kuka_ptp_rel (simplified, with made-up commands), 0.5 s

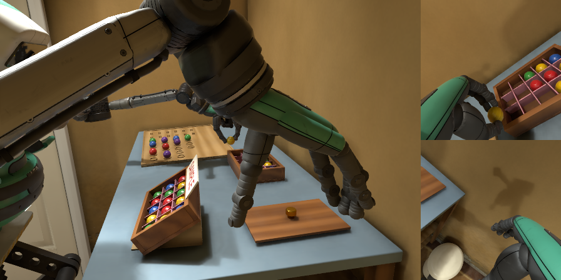R joints 114 82 -75 108 -97 81 -154, 520 -377 216, 0 0 -100, 100 0 0, 96, tips 15 -12 123, 21 106 124, 4 106 125, -13 107 122, -28 104 102. L joints 84 65 -65 94 62 -52 28, 665 331 91, 23 -3 -97, -97 7 -23, 21, tips 15 -28 124, 23 -64 125, 6 -64 126, -10 -42 58, -22 -41 53. Torso joints 170. Base. Camera 379 -637 377, 21 94 -28, 97 -23 -5

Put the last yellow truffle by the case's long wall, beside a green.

R: PTP_REL {A1 0.03, A2 0.01, A3 0.02, A4 0.09, A5 -0.01, A6 0.05, A7 0.06}
L: PTP_REL {A1 2.62, A2 -17.70, A3 -0.72, A4 -18.14, A5 -3.71, A6 0.39, A7 -3.10}
L: GRIP(7.0)
